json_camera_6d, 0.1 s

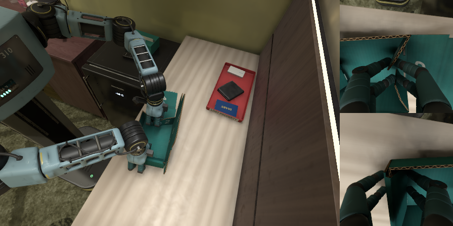R -112 181 646, -5 53 85, 24 -82 52, 39, tips 18 -28 131, 19 28 131, -19 28 132, -19 -28 131. L -58 34 725, -2 59 80, 27 -77 58, 0, tips 19 -1 128, 19 -16 130, -19 -8 127, -19 6 126. Base. Camera 1534, 4 -54 -84
{"right": {"position": [-0.112, 0.181, 0.646], "rotation": [-0.970, -0.228, 0.087, 0.239, -0.818, 0.524], "gripper": 0.039, "thumb": [0.018, -0.028, 0.131], "index": [0.019, 0.028, 0.131], "middle": [-0.019, 0.028, 0.132], "ring": [-0.019, -0.028, 0.131]}, "left": {"position": [-0.058, 0.034, 0.725], "rotation": [-0.962, -0.231, 0.142, 0.270, -0.770, 0.578], "gripper": 0.000, "thumb": [0.019, -0.001, 0.128], "index": [0.019, -0.016, 0.130], "middle": [-0.019, -0.008, 0.127], "ring": [-0.019, 0.006, 0.126]}, "base": [0.000, 0.000, 0.000]}

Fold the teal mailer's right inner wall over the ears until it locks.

{"right": {"position": [-0.111, 0.177, 0.639], "rotation": [-0.970, -0.228, 0.087, 0.239, -0.817, 0.525], "gripper": 0.020, "thumb": [0.018, -0.016, 0.131], "index": [0.019, 0.016, 0.131], "middle": [-0.019, 0.027, 0.131], "ring": [-0.019, -0.016, 0.131]}, "left": {"position": [-0.058, 0.036, 0.727], "rotation": [-0.963, -0.232, 0.137, 0.268, -0.772, 0.577], "gripper": 0.000, "thumb": [0.021, -0.017, 0.117], "index": [0.019, 0.002, 0.122], "middle": [-0.019, 0.005, 0.120], "ring": [-0.019, -0.006, 0.120]}, "base": [0.000, 0.000, 0.000]}
